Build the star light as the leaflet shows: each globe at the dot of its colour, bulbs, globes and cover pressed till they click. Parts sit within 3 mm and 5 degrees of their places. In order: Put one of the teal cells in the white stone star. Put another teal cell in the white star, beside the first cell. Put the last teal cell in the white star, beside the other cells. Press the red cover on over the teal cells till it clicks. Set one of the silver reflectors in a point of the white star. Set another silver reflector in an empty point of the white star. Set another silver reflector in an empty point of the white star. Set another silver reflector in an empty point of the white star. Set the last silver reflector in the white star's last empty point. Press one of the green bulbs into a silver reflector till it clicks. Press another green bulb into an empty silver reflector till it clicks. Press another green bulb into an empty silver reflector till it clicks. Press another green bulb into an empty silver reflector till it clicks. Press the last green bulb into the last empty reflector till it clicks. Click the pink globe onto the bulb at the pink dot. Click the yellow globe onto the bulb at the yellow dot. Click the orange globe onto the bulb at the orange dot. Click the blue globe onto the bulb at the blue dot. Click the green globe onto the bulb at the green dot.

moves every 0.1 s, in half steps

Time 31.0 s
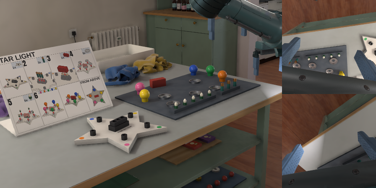C518 R625609624500600500405500468110e698567634 L570560567500600501406500467110e544521498

hold
B501501502
B502504508
B504508515
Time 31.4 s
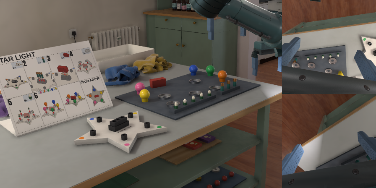C518 R624609624500600500406500467110e696567634 L569560566500600501406500466110e543521497

B507513523
B509517531
B511521539
B513525545
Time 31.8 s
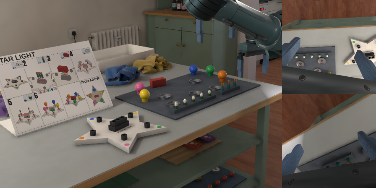C518 R608609621500600500409500459110e680567637 L559560558500600501409500458110e539521487

B514529551
B515531556
B517534561
B518536564
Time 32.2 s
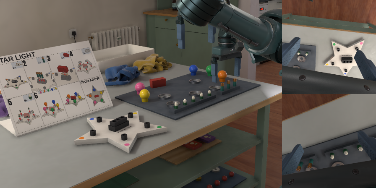C518 R575609610500600500418500443110e647567639 L538560539500600501419500442110e533521468

B518538568
B518539570
B519540572
B519540572
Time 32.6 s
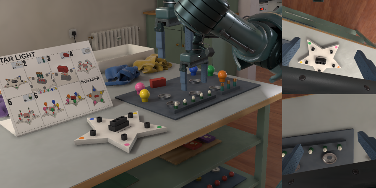C518 R542609590500600500432500427110e607567634 L520560513500600501433500426110e530521443

B519540573
B519540571
B519539569
B518537566
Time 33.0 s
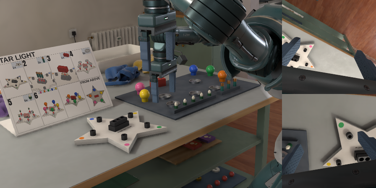C518 R513609564500600500448500414110e567567620 L508560484500600501449500414110e532521417

B517534562
B516532558
B514529553
B513526547
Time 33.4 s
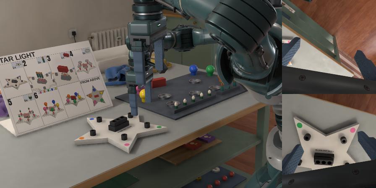C518 R495609539500600500463501407110e537567603 L503560460500600501464501407110e538521397

B511522540
B510518534
B508514526
B505510518
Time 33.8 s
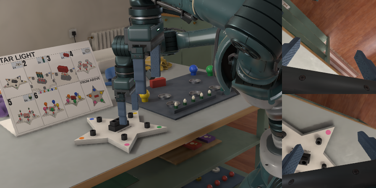C518 R486609524500600501472501404110e521567590 L502560446499600501473500404110e543521386

B503506511
hold
hold
hold
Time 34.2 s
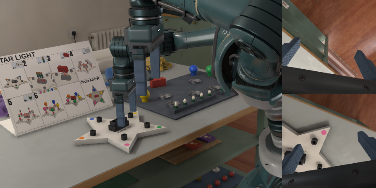C518 R485609522500600500473500404110e519567588 L502560444499600500474500403110e545521384

hold
hold
hold
hold
R514500518500508500460
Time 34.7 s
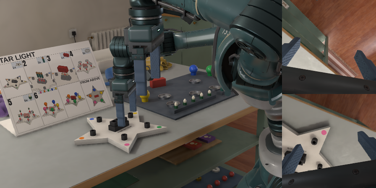C518 R486609522500600500473500404109e519567588 L502560444499600500474500403110e545521384

R530502538500516500460e518492549
R546504560500526500460e529482572
R556504575500532500460
R564504584499534499460
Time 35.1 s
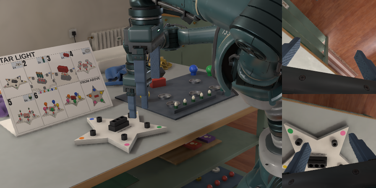C518 R496610536499600500454500411073e525565601 L502560444499600501474500403110e545521384

R565504586499536499460
R567504587501538499462
R567504587501538499500
R567506587501538499500
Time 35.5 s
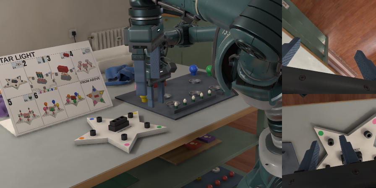C518 R510611554499600500432500427037e539566619 L502560444499600501474500403110e545521384

R568506588500538497500
R567504587500538497500
R567504587500536500500
R567506587500536500500
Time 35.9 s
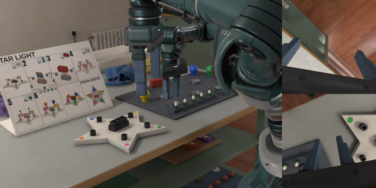C518 R524612572499600500415499448030e562565633 L502560444500600501474500403110e545521384

R567506587501538499500
R567504587501538499500
R565504586501536499500
R567504587501536499500
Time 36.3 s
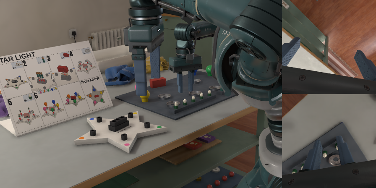C518 R539613591500600500404500473030e592559640 L502560444499600501474500403110e545521384

R567504587500538500500
R566504589500538500500
R566504589501536499500
R567504587501536499500
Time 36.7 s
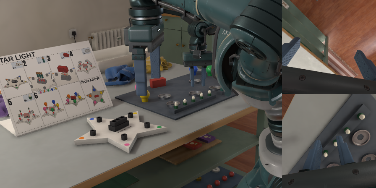C518 R553614609500600500400500500030e620549634 L502560444499600501474500403110e545521384

R567504587500538500500
R567504587500538500500e581468446
R567506587500538500500e564480450
R566506589500536500500
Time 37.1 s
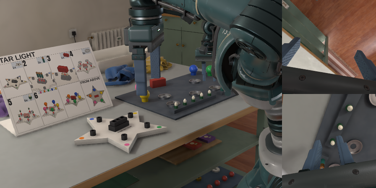C518 R565615625500600500403500524030e638542622 L502560444499600500474500403110e545521384

R566504589501536499500
R564508584501536499500
R561514579501534499500e522496479
R546520560500528500500
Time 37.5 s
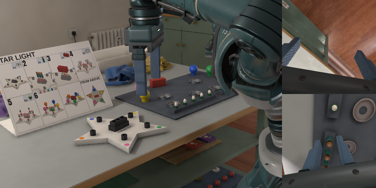C518 R579617643500600500413500549030e645539616 L502560444499600501474500403110e545521384

R529522540500520500500
R515520519501512499500
R505514507501506499500
hold
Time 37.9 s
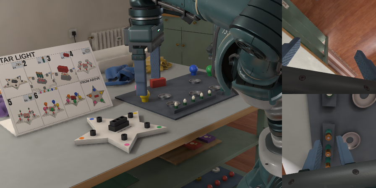C518 R583621649500600500418500558030e645539616 L502560444499600500474500403110e544521383

R500502500
hold
hold
R500514497
R501530496
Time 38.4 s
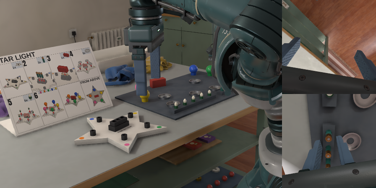C518 R583623648500600500418500558030e645539616 L502560444499600500474500403110e544521383

R500536497
R500530500
R500520500
R500512500
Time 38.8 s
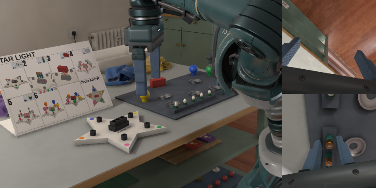C518 R583629648500600500418500558030e643540618 L502560444499600500474500403110e544521383

hold
hold
hold
R500500500501500501470
hold
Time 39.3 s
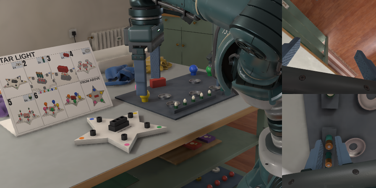C518 R583629648500600500418500558021e643540618 L502560444499600500474500403110e544521383

hold
hold
hold
hold
R500488500
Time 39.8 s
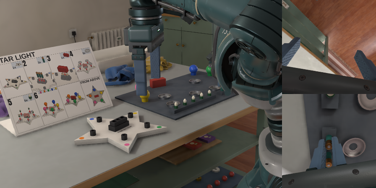C518 R583629648500600500418500558013e643540618 L502560444499600500474500403110e544521383

R500466500e509500490
R497440497500502500500e515498484
R488420489501502501500e517494481
R470420476500502503500
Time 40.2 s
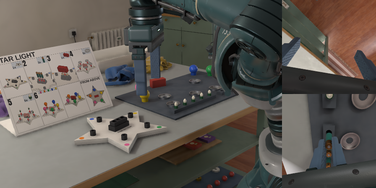C518 R582617647499600501419499559013e646539615 L502560444499600500474500403110e545521384

R447436457500502503500
R428460443501502501500
R416482435501502501500
R411496431500502503500
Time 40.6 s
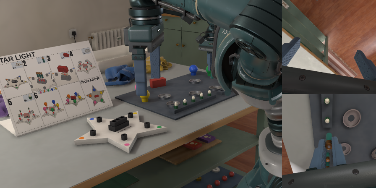C518 R571608638498600502420497560013e641539619 L502560444499600500475500403110e544521383

R411500431502502504500e438530554
R413500429
R413500429502502504500
R413500429
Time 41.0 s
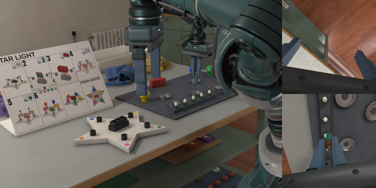C518 R550608622496600504421494561013e626546631 L502560444499600500474500403110e545521384

R411500431500502503500
R410500430502502504500
R411500431503502503500
R413500429503502503500
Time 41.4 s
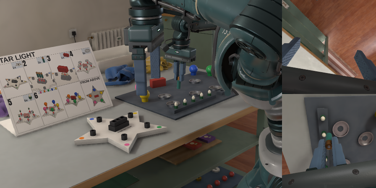C518 R531608607494600505422492562013e600557639 L502560444499600500474500403110e545521384

R413500429502502504500
R413500429502502504500e369534484
R411500431
R411500431503502503500
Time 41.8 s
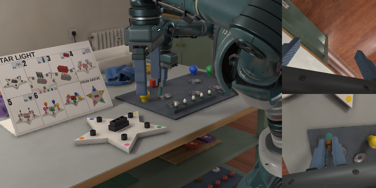C518 R512608592492599507423490563013e572565637 L502560444499600500474500403110e545521384

R413500429502502504500
R413498429502502504500
R413500429502502504500
R414504431502502504500
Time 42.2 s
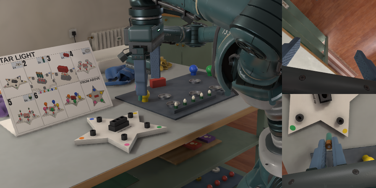C518 R493608577491599508424487564013e549569626 L502560444499600500474500403110e545521384

R420510436
R435516450500502503500
R457524467
R478528486500500503500
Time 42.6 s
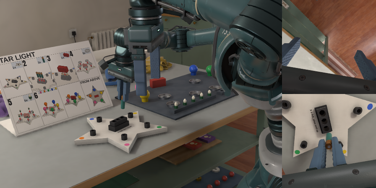C518 R479611566490599509425486565013e536570614 L502560444499600500474500403110e545521384

R493524496
R499514499
R500510500
hold
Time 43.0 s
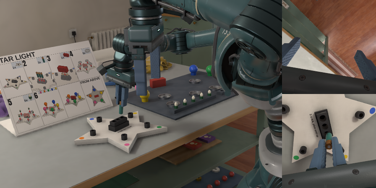C518 R478614566489599509425485565013e536572614 L502560444499600500474500403110e545521384

hold
hold
R503506500
R504512501
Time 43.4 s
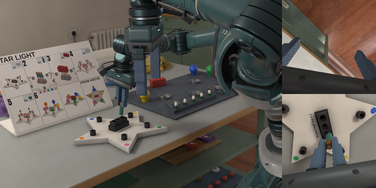C518 R479616566489599509425485565013e536572614 L502560444499600500474500403110e545521384

R504510501
R501506501
R500506500
R500508500
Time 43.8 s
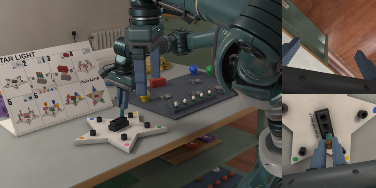C518 R479617566489599509425485565013e536573614 L502560444499600500474500403110e545521384

R500506500
R500504500
R501502499
R503502497
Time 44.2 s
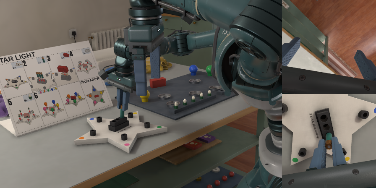C518 R479618566489599509425485565013e537573614 L502560444499600500474500403110e545521384

R503502497
R503502497
R500504500500500497500
R499506501495500493500
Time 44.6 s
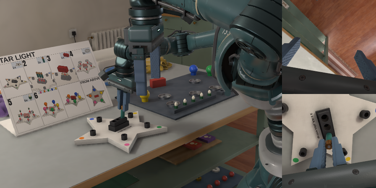C518 R479619566490599509425486565013e537574614 L502560444499600500474500403110e545521384

R496508504491500489500
R495510506488500486500
R494516503491500486500
R497522503494500492500
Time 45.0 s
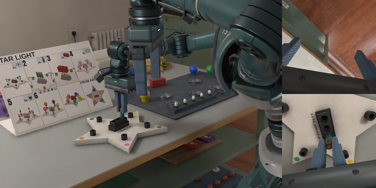C518 R478622566499600502424498565013e536575613 L502560444499600500474500403110e545521384

R499524501498500496500
R499520501
R500516500500500500500
R500512500
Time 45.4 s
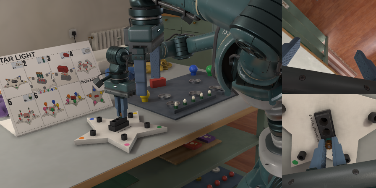C518 R478626566500600501424500565013e536577613 L502560444499600500474500403110e545521384

hold
R500502500
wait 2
R500502500500500500517
hold
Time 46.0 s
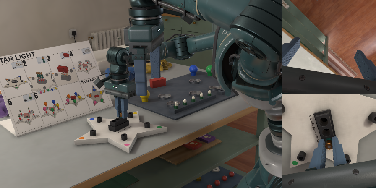C518 R478626566500600501424500565019e536577613 L502560444499600500474500403110e545521384

hold
hold
R501488501
R503468503
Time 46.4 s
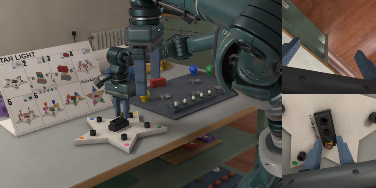C518 R478625566500600501424500565030e536577613 L502560444499600500474500403110e545521384

R515456513
R540458531
R562468551
R578484562
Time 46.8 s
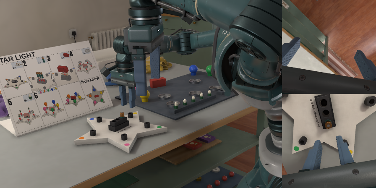C518 R486617572500600501424499565030e543573620 L502560444499600500474500403110e545521384

R587496568
R589500569
R590500570
R590500570
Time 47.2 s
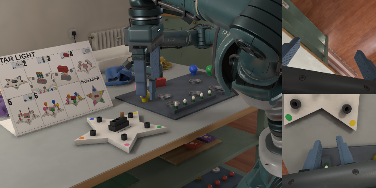C518 R504616587499600501424499565030e563571633 L502560444500600501474500403110e545521384

R590502570
R587502571
R587500571
R589500569
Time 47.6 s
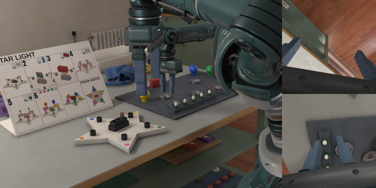C518 R523617602500600501424499565030e588564639 L502560444500600501474500403110e545521384

R589500569
R587500571
R590500570
R590500570e604440462
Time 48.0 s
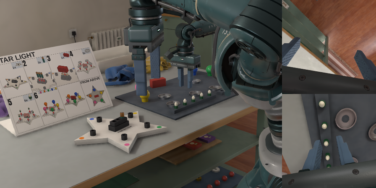C518 R542617617500600501424499565030e614550636 L502560444499600501474500403110e545521384

R587500571e597446455
R587500571e588450450
R590500570e574454448
R589500569e565462448
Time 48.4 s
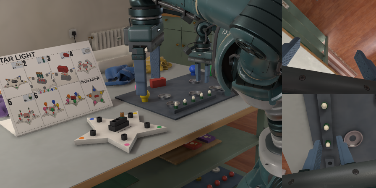C518 R561617631500600500424500565030e633539626 L502560444499600500474500403110e545521384

R587500571500500500500e555470450
R587500571e547478454
R587502571e539484460
R583506567e527490470
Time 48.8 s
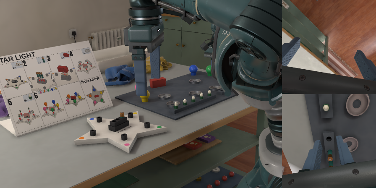C518 R580617646499600500424500565030e643534616 L502560444499600501474500403110e545521384

R571512556e517498481
R550520540
R528520523
R512514511
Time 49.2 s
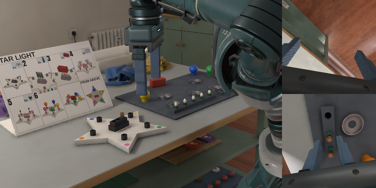C518 R591620655500600500424500565030e646535613 L502560444499600500474500403110e545521384

R503508503
R500504500
hold
hold
